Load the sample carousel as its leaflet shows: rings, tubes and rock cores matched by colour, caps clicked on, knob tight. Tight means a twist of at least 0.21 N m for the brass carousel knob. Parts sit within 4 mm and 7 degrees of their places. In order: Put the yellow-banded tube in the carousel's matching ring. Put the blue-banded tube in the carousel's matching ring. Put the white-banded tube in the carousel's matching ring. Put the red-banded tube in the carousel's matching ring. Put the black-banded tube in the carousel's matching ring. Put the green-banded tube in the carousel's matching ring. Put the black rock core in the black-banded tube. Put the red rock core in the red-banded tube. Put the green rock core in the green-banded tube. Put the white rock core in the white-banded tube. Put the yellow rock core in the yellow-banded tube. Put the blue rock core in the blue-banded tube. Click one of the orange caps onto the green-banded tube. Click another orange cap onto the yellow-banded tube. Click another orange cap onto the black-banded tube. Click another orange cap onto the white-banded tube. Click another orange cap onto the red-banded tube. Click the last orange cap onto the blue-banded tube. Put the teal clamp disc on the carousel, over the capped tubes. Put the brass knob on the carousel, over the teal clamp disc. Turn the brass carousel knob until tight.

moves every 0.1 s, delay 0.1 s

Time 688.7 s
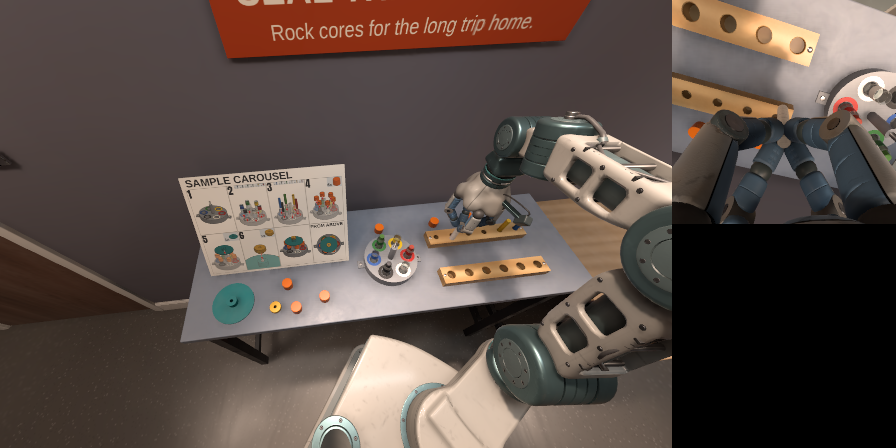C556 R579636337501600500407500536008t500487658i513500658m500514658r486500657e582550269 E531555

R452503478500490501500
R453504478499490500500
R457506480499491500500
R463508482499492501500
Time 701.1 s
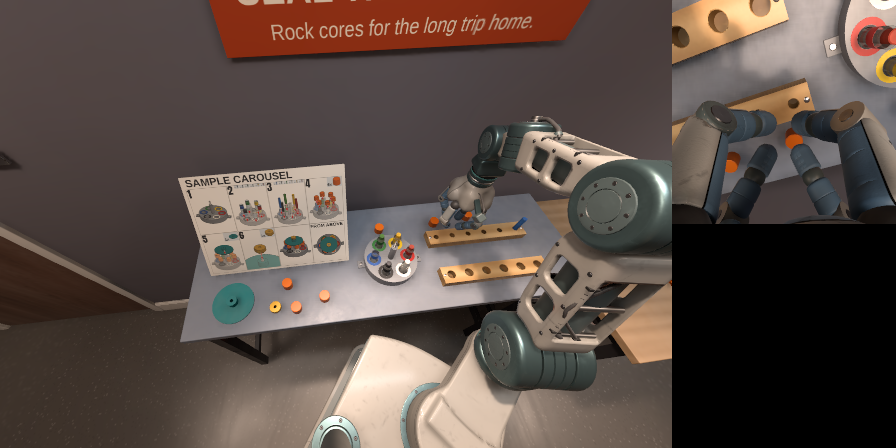C556 R586648351500600500444500583026t500477657i523500658m500522657r477500657e580554286 E531555

R553501507500492500500
R552502508500492499500
R552503508501492499500
R552504508501493499500
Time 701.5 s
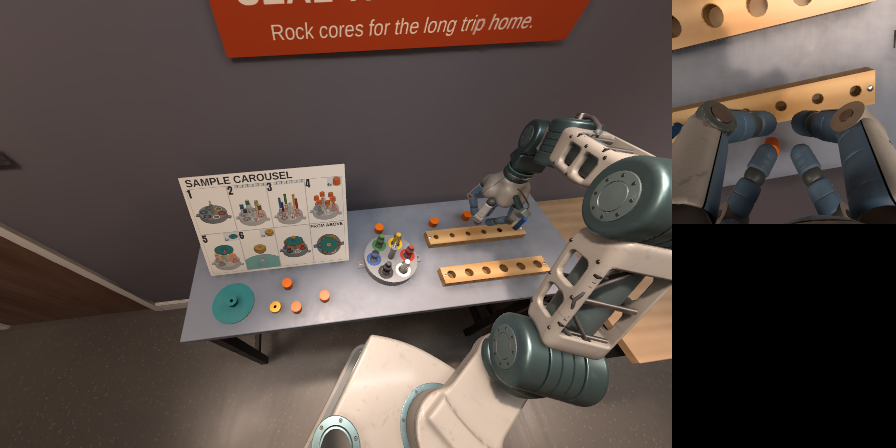C556 R608649354499600499435500576026t500477657i523500658m500522657r477500657e590558290 E531555

R552505507501493499500
R552506508500493499500
R550509508500493500500
R546512507501493500500
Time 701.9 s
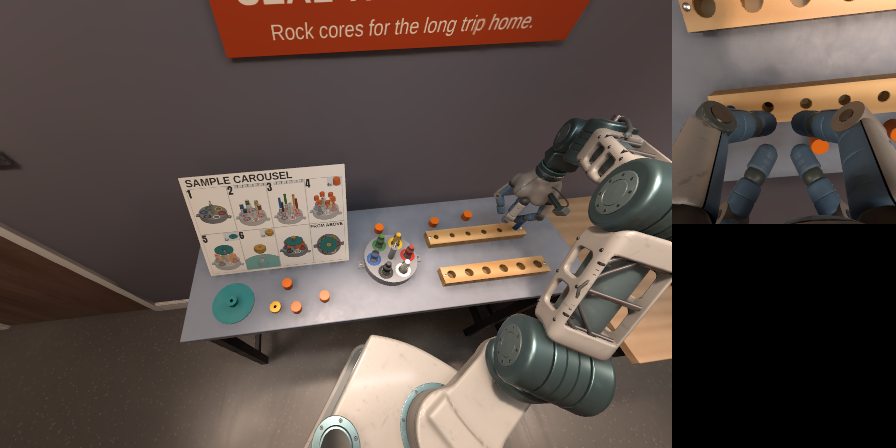C556 R631651358500600500427500568026t500477657i523500658m500522657r477500657e600565296 E531555

R535515505501495499500
R522516504501497499500
R510515503
R503512501500499499500
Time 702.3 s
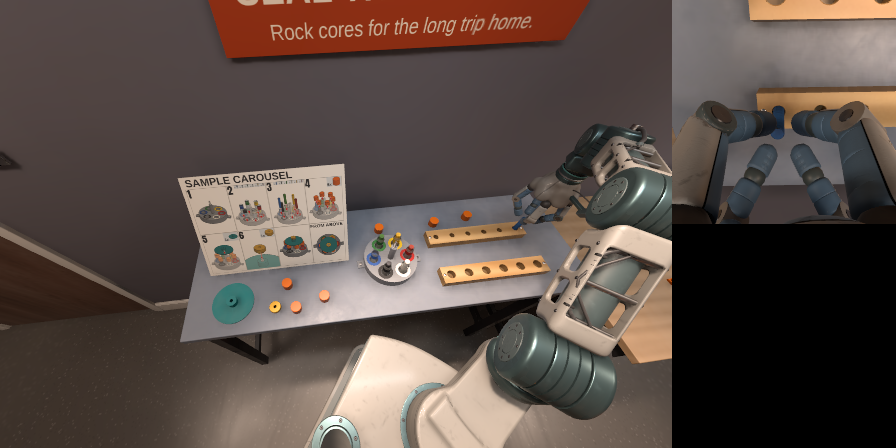C556 R646657360499600500422500562026t500477657i523500658m500522657r477500657e609574301 E531555

R500507500
hold
hold
hold
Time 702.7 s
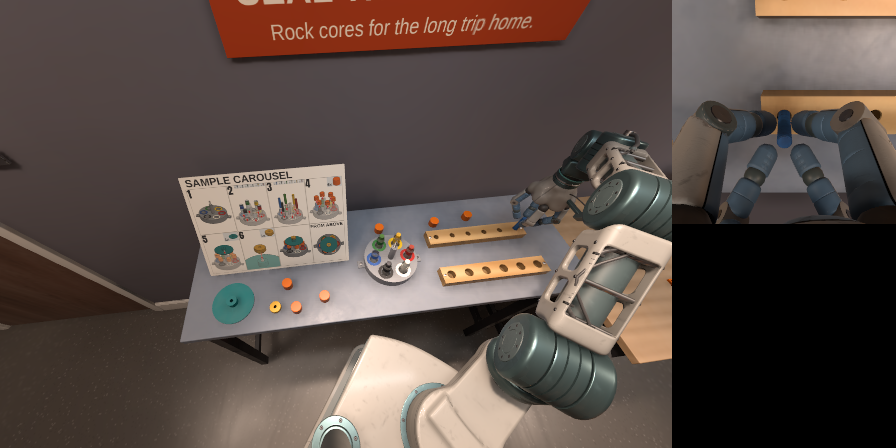C556 R647660360500600500421500562026t500477657i523500658m500522657r477500657e610575302 E531555

Rt500505500i494500500m500495500r504500500
hold
Rt500505500r504500500
Rt500505500i494500500m500495500r504500500
Rt500505500i494500500m500495500r504500500
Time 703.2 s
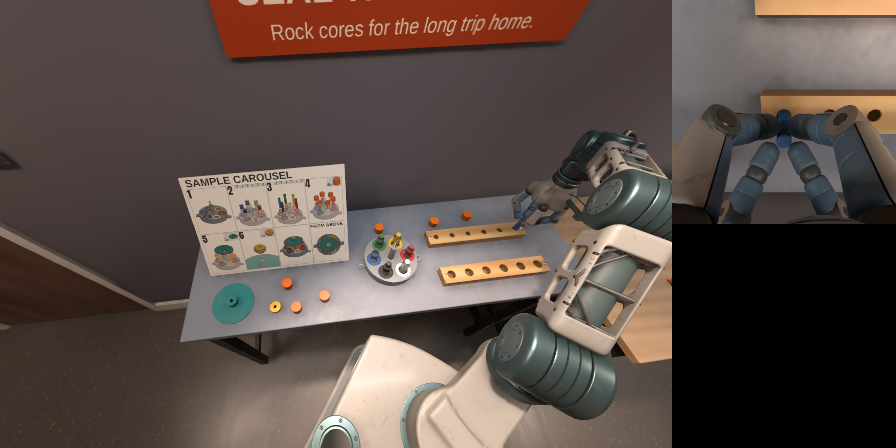C556 R647660360500600500421500562017t500482657i518500658m500518657r481500657e610575302 E531555

Rt500505500i494500500m500495500r504500500
Rt500501500m500499500r504500500
Rt500502499i495500498m500496498r503500499
Rt500506496i490500494m500490494r508500495
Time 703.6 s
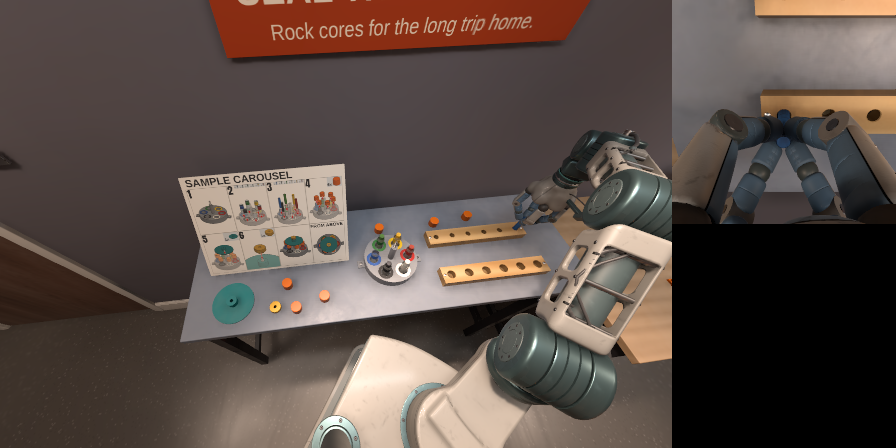C556 R647660360500600500421500562011t500485658i514500659m500516658r484500658e610575302 E531555

Rt500510494i484500490m500485491r514500492
R500494500m500484492r515500492
R500484500m500485492
R496471499t500508497i487500493m500488494r511500494
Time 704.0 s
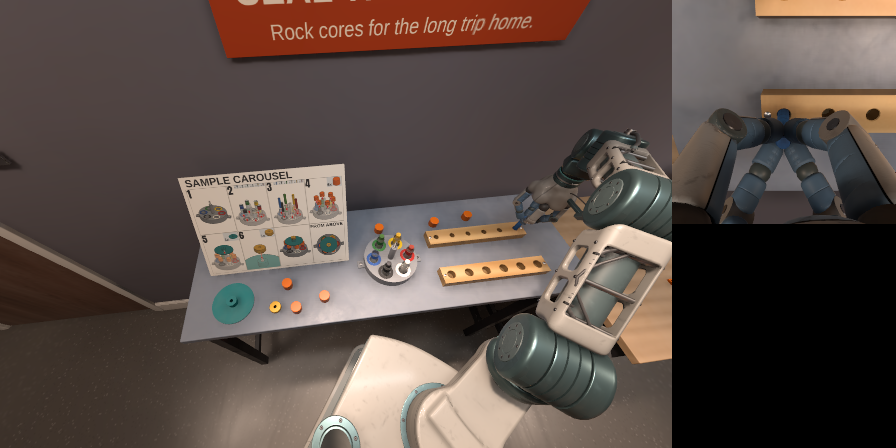C556 R647658360500600500421500562008t500487657i512500657m500514657r485500657e610575301 E531555

R489460497t500506497i489500494m500490495r509500495
R478455495
R467459492t500507496i488500493m500488494r511500494
R459466490t500508496i486500492m500487493r512500493e479477479
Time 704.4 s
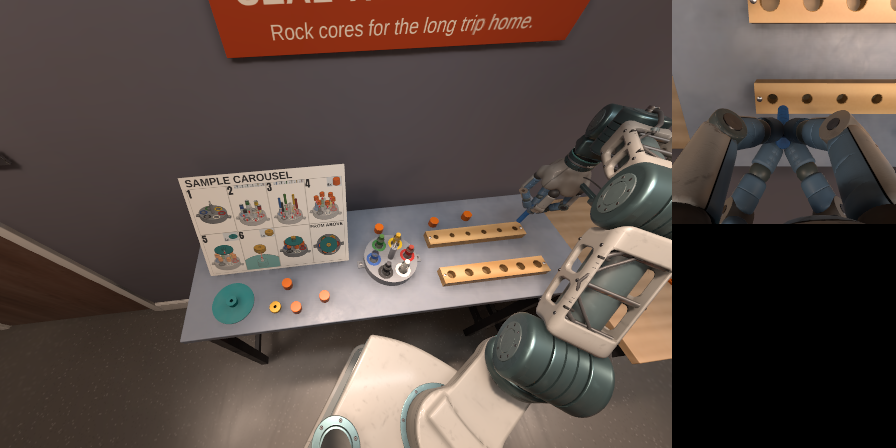C556 R640642359500600500421500562009t500487657i513500657m500514657r485500657e605568298 E531555

R454471489t500509495i485500491m500485492r514500492
R452476487r514500493
R449480488
R448483488t500509496
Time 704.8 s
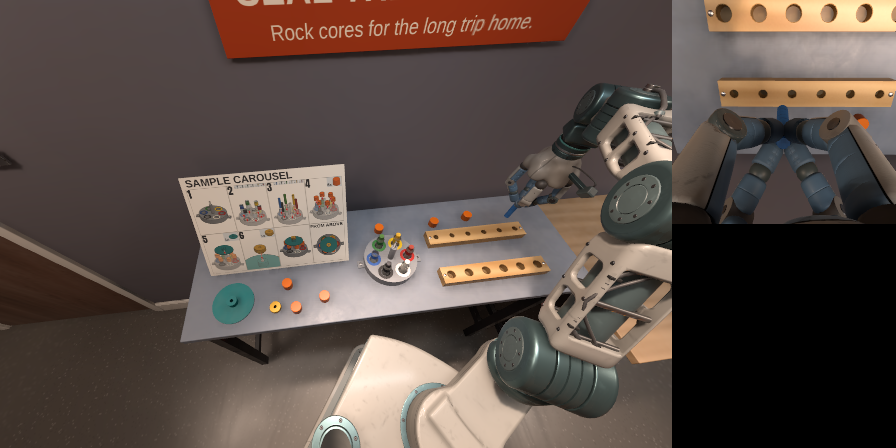C556 R621630354501600500421500562008t500487656i512500657m500514657r485500656e595559288 E531555

R448485487
R447487487
R447490487
R446492487
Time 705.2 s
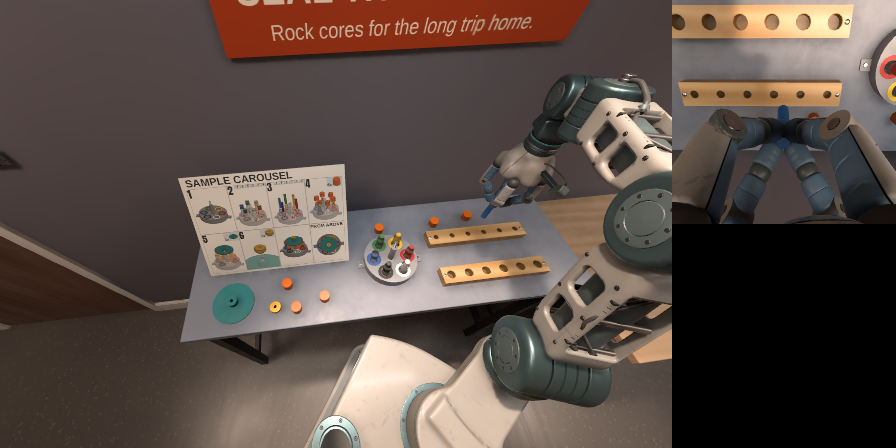C556 R599624349501600500421500562008t500487657i512500657m500514657r485500657e585553279 E531555

R446494487
R446495488
R446497488
R446500487
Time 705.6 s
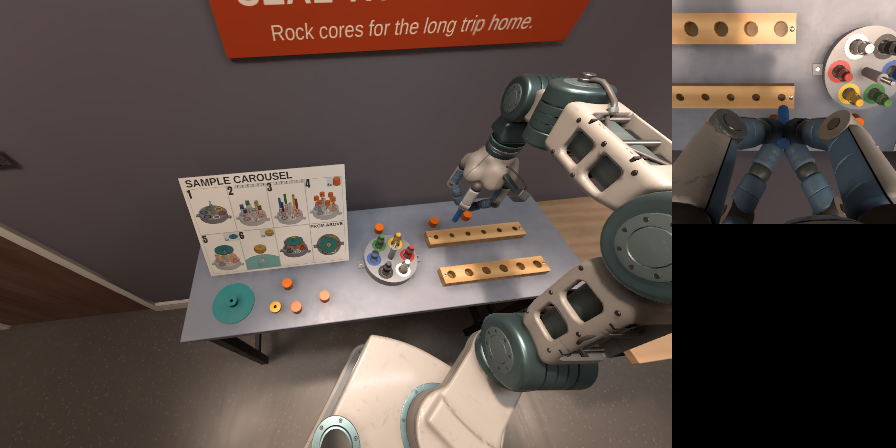C556 R576622343501600500421500562008t500487657i512500657m500514657r485500657e578550272 E531555

R446502487
R446505487
R446508487
R448512488500500501500
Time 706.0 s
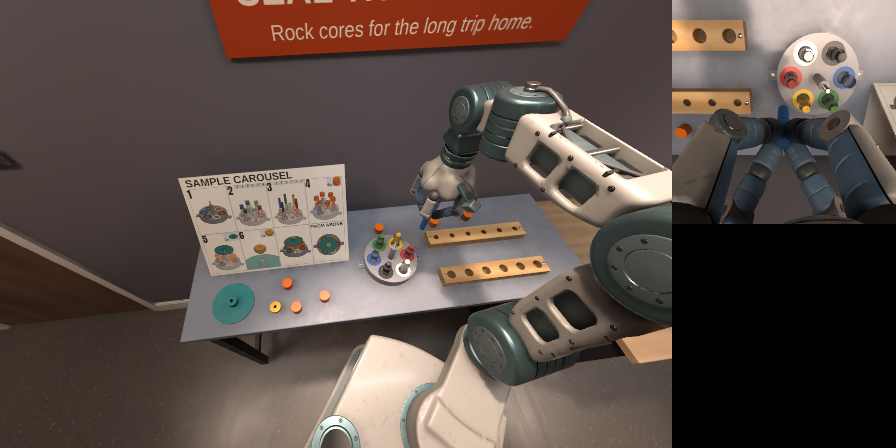C556 R553623338501600500421501562008t500487657i512500657m500514657r485500657e573549269 E531555

R450517488
R455523489
R463530491
R475531494
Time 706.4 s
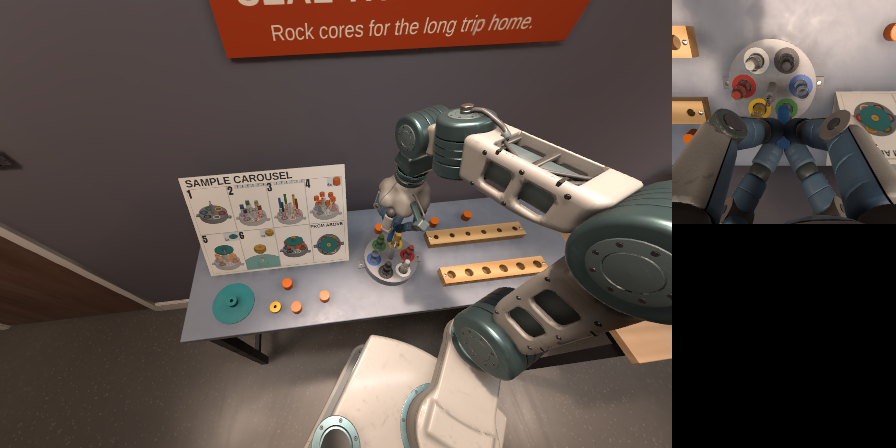C556 R533632333501600500421500562008t500487657i512500657m500514657r485500657e567549271 E531555

R487526497
R495517499
hold
Rt500507496i487500493m500487493r511500494
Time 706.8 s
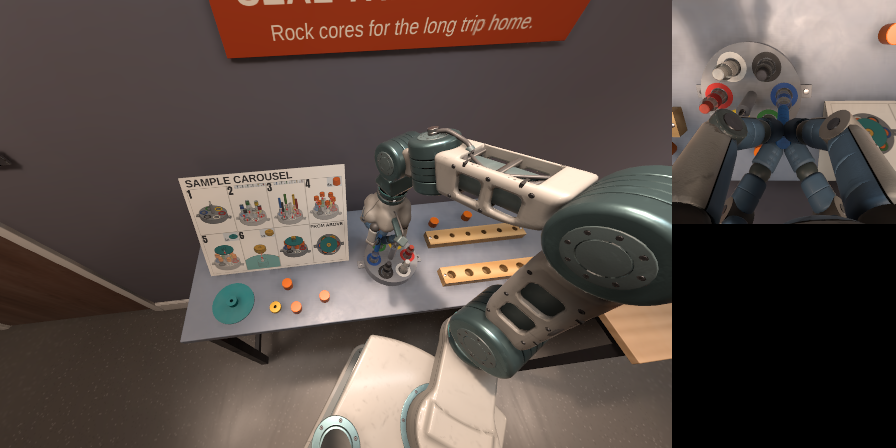C556 R527641332500600500421500562008t500487657i512500657m500514657r485500657e563549275 E531555

R501500500t500506497i490500495m500490495r509500495
hold
hold
R500501500
R500507499
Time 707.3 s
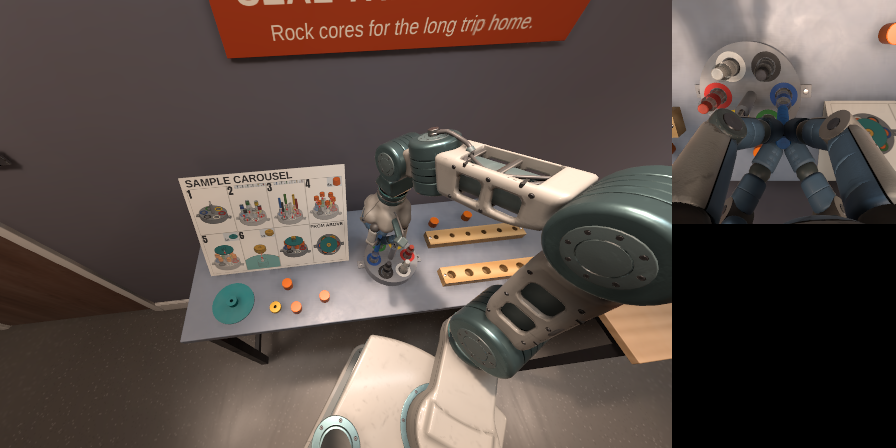C556 R527641332500600500421500562009t500487657i513500657m500514657r485500657e563550275 E531555

R500516499
R500523500
R501526500i488500494m500489494r510500495
R501525500t500507496i487500493m500487493r512500494
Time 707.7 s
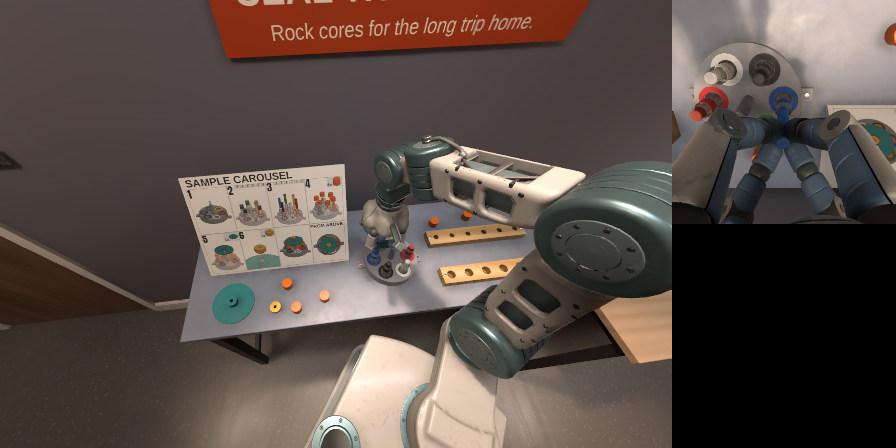C556 R527647332500600500421500562009t500487657i513500657m500514657r485500657e562550278 E531555

R500522500t500508496i485500492m500486492r513500493
R500518500t500509496m500485492r514500493
R500513500
R500507500
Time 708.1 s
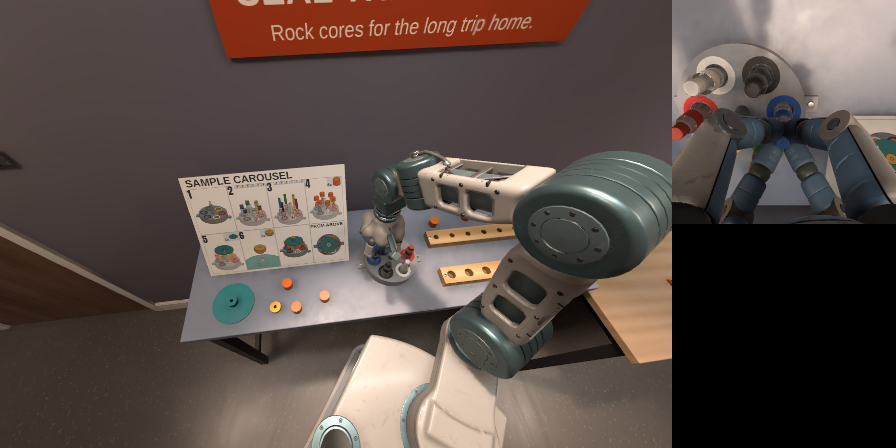C556 R527657332500600500421500562008t500487657i512500657m500514657r485500656e559551282 E531555

R500502500t500507496i487500493m500488493r511500494
Rt500506497i489500494m500490495r509500495
hold
hold
R500501500t500503499i495500498m500495498r505500498
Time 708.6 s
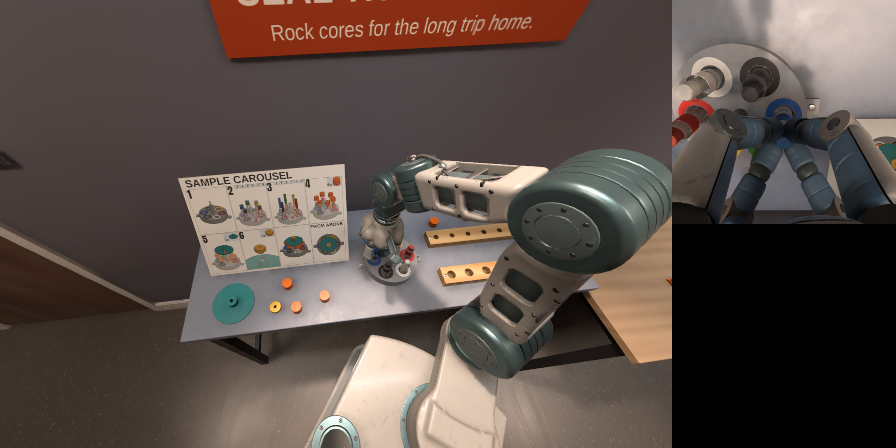C556 R527659332500600500421500562009t500487657i513500657m500514657r485500657e559551283 E531555

Rt500500499i499500500m500500499r501500500
Rt500498500i502500500m500502500r498500500
R500499500t500496500i504500500m500504500r496500500
R500492500t500489500i513500499m500510500r489500500
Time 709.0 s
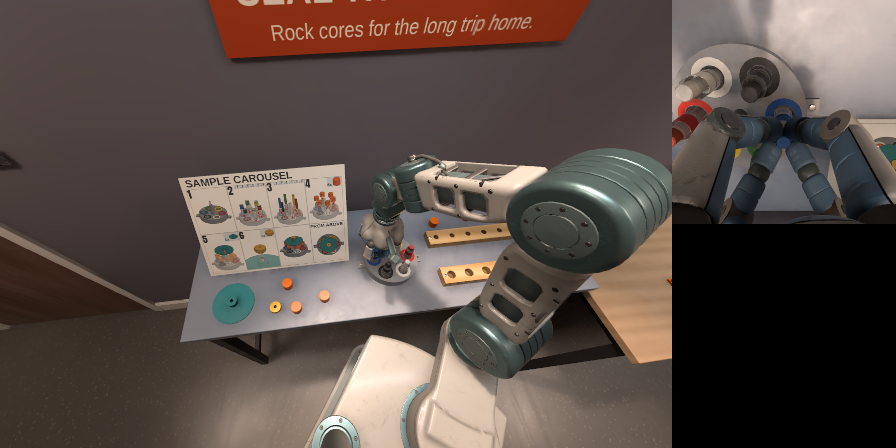C556 R527659332500600500421500562012t500485657i514500658m500516657r483500657e559551283 E531555

R499484503t500488500i514500499m500511500r487500500
R497481513499500500500i510500499r492500500
R495483524i505500500
R497490536498500499500
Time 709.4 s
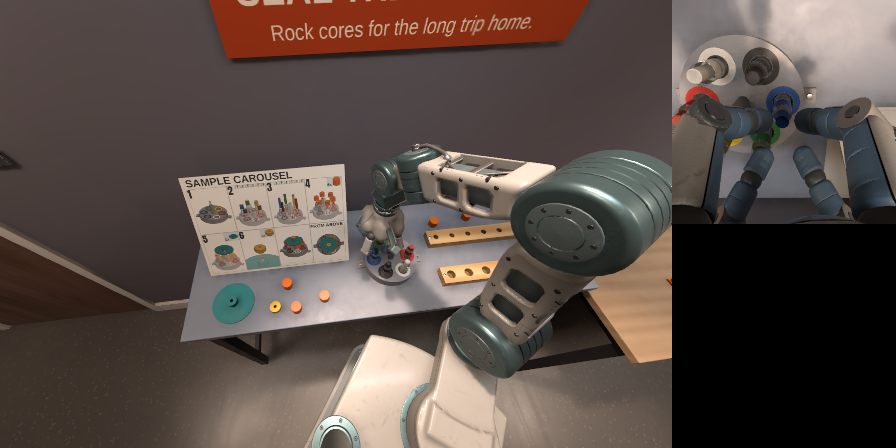C556 R527653336500600499421500562035t500473657i527500657m500526657r472500657e559551282 E531555

R501498543497500499500
R508507545497500500500
R515513543498500500500
R519517534499500500500
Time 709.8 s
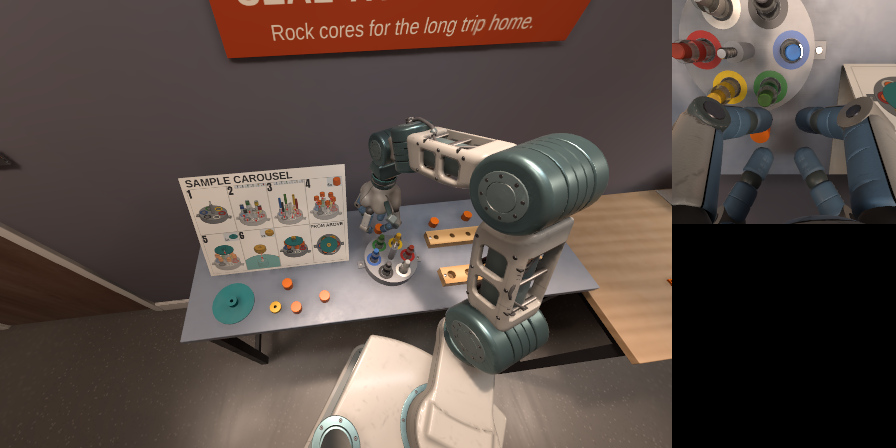C556 R528653353500600495421504562036t500472657i528500657m500527657r472500657e554555295 E531555

R518520525499500500500
R513520515
R507517508
R502509503
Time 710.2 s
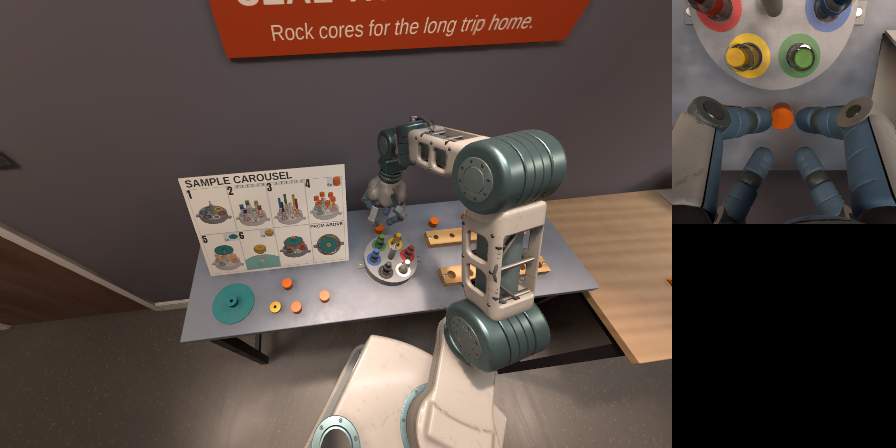C556 R535661362500600493421505561036t500472657i528500657m500527657r472500657e554561306 E531555

hold
hold
R500500499
R500502499t500498500i502500500m500502500r498500500
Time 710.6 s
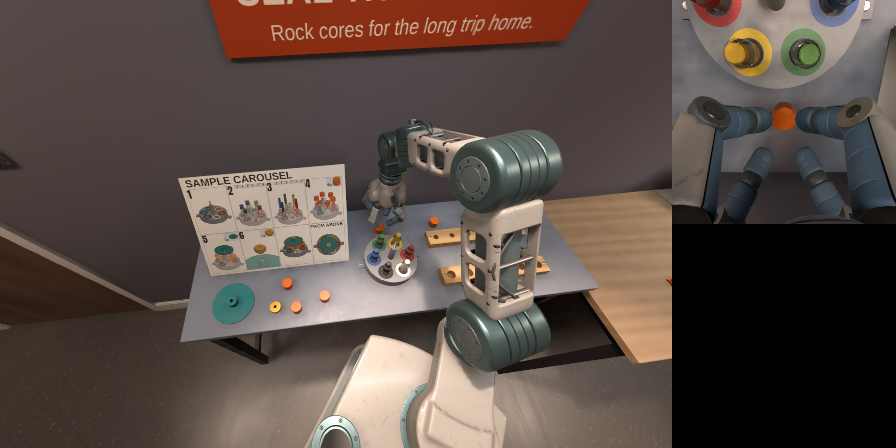C556 R535663363500600493421505561036t500472657i528500657m500527657r472500657e554562308 E531555

R500510499
R500519499
R500523499
R500523499
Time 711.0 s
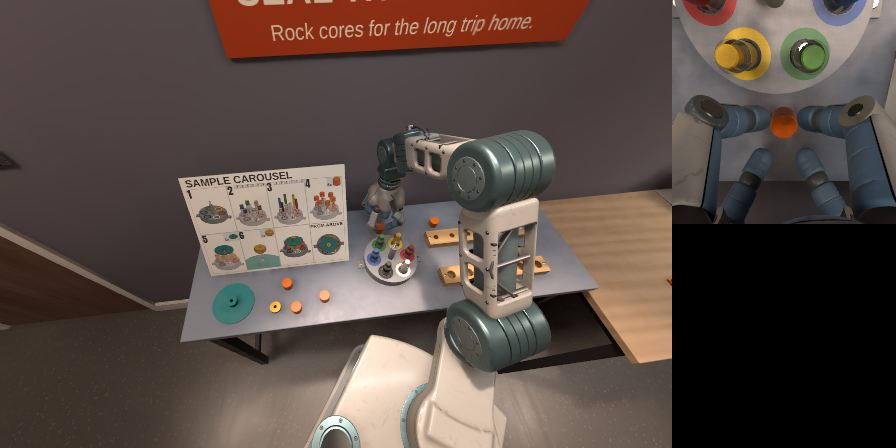C556 R535668363501600493421505562040t500470657i529500657m500529657r470500657e553563309 E531555

R501518500
R500512500
R500506500
R500502500
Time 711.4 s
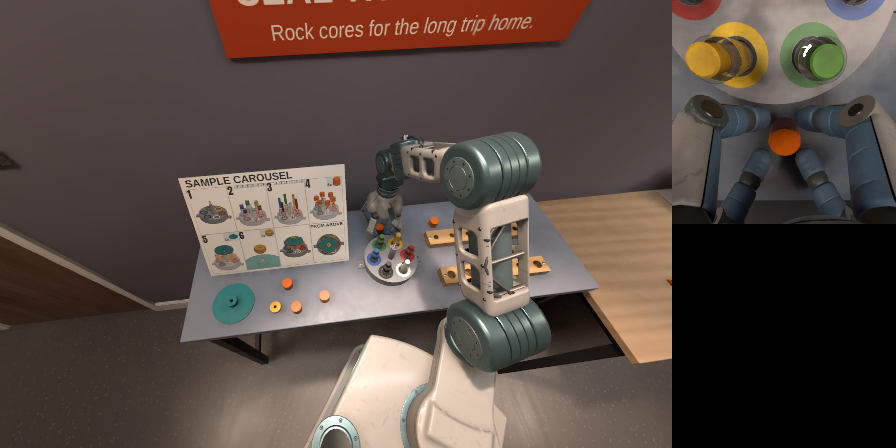C556 R535675362501600493421505562040t500470657i529500657m500529657r470500657e552566312 E531555

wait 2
Rt500504500i495500500m500495500r504500500
hold
Rt500504500
Rt500504500i495500500m500495500r504500500
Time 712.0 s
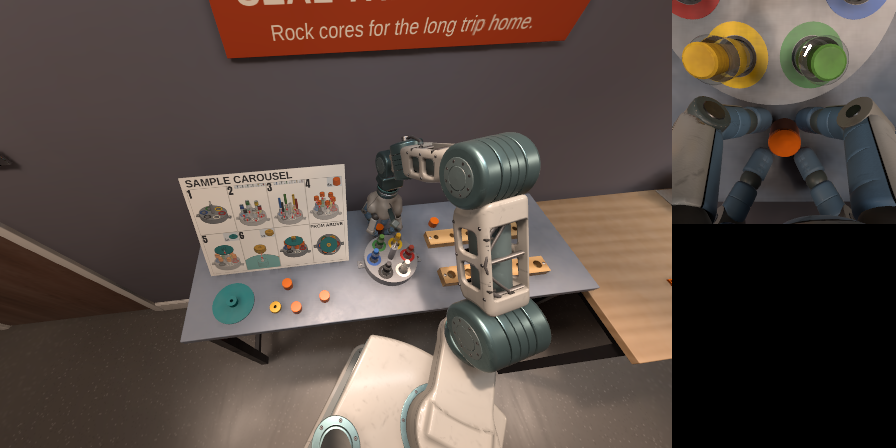C556 R535675363500600493421504562034t500473657i527500657m500526657r473500657e552566312 E531555

Rt500504500i495500500m500495500r504500500
Rt500504500m500495500r504500500
Rt500499500i495500500m500500499r504500500
Ri501500500m500501500r504500500
Rt500509496i487500493m500486493r512500494
Rt500519491i474500484m500472485r525500485
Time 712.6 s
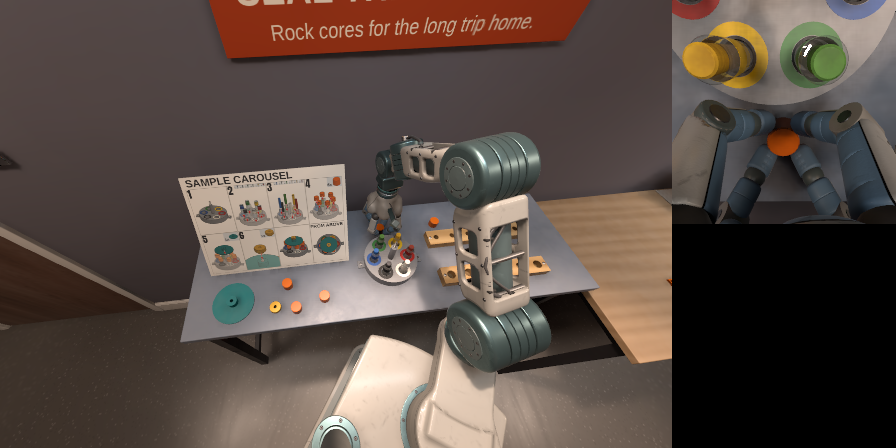C556 R535675363500600493421504561029t500476657i522500658m500523658r477500658e552566312 E531555

R500498500t500519491i471500483m500471484r527500484
R500490499t500516492i475500486m500474486r524500486
R500479498500499500500i475500486
R499467494500496500500
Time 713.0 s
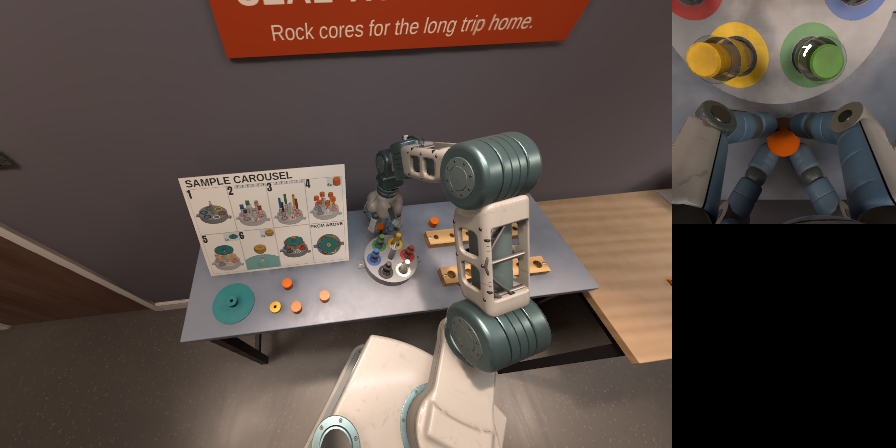C556 R535674362500600493421504562023t500478656i520500657m500521657r479500656e553565311 E531555

R498458490500492500500
R498459485500488500500t500517491i473500484m500472484r525500485
R498466480499484499500t500519490i470500482m500469481r528500482
R498476478499482499500t500521488i467500479m500466478r531500479
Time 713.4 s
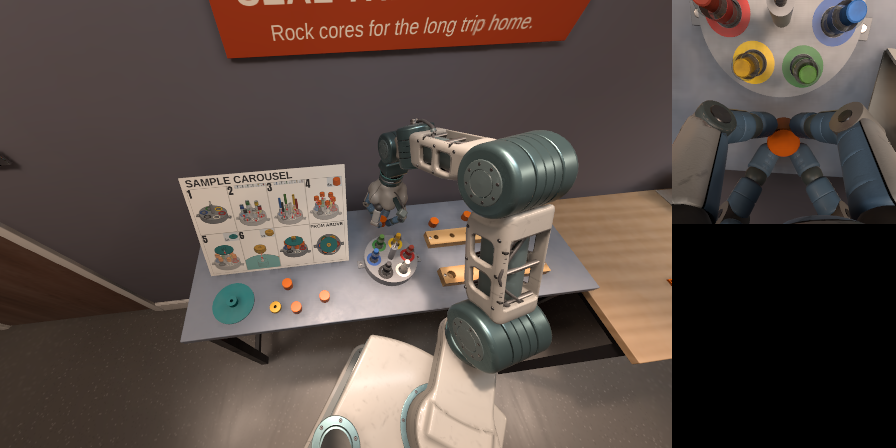C556 R534658359501600494415504553023t500478656i520500657m500521657r479500656e555559302 E531555

R497484477499482500500t500522488i466500478m500465477r533500479
R498491478499482500500
R497497479499483500500t500520490i469500481m500468480r530500482
R498504483499487500500t500521489i467500479m500466478r531500480
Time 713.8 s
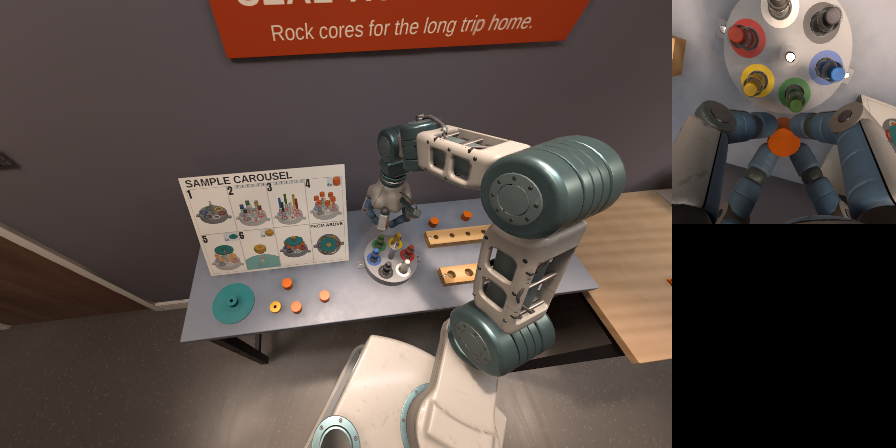C556 R533650349503600494404505528023t500479656i520500657m500521657r480500656e557554293 E531555

R499508489500491500500t500520490i469500481m500467480r530500482
R499507495t500515493i475500487m500474486r523500487
hold
R500500500499500500500i475500486m500474485
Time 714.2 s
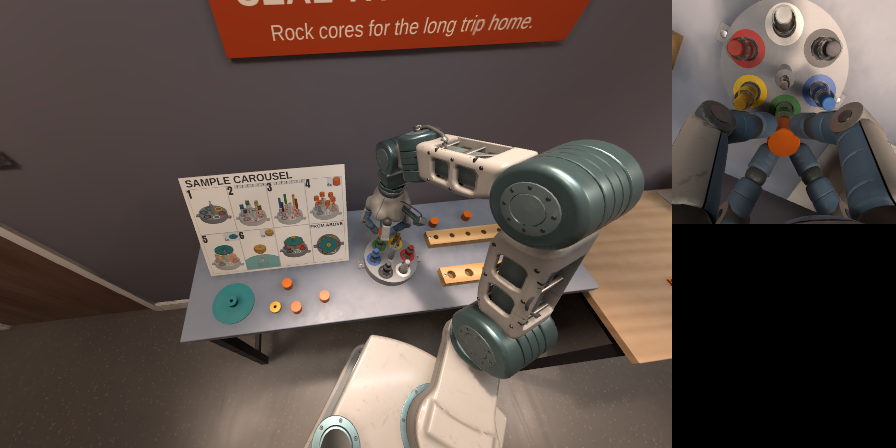C556 R533652344504600495401505514023t500479656i520500657m500521657r479500656e558553290 E531555

hold
R500500500
hold
R500502500
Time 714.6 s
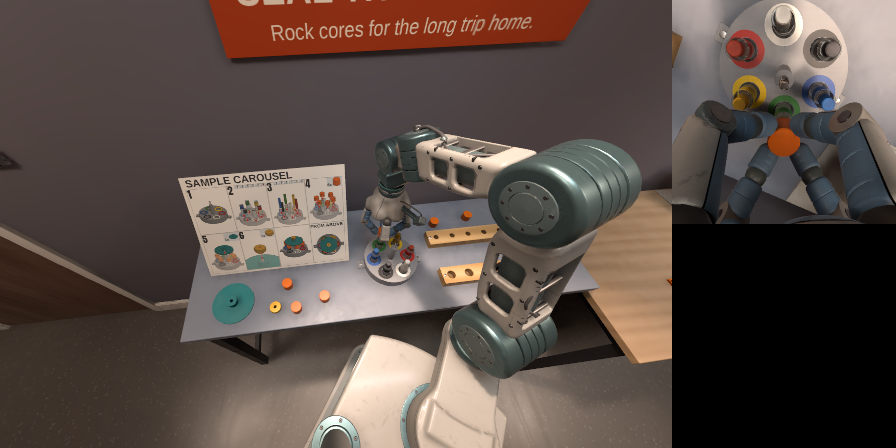C556 R533652344504600494401505514023t500478656i520500657m500521657r479500656e558554290 E531555

R499505500
R499509500
R500512500
R500511500
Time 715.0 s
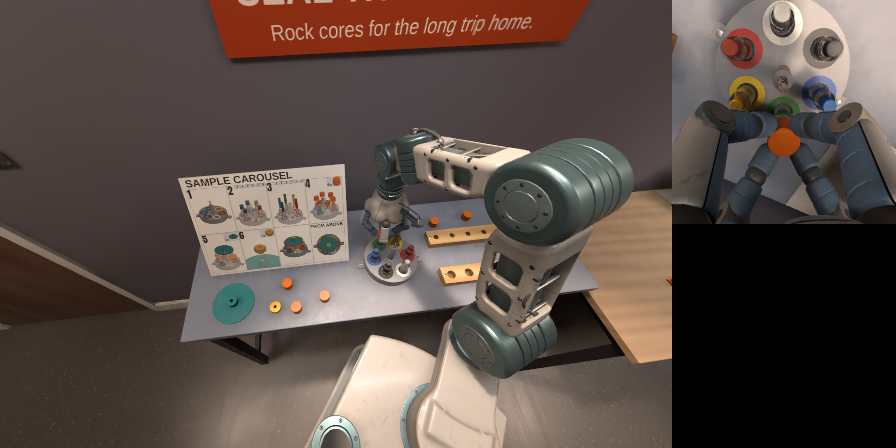C556 R532655344504600494401505514023t500478656i520500657m500521657r479500656e557554291 E531555

R500509500501500500500
R500508500
R500509500
R501510499t500517491i473500484m499472483r525500486
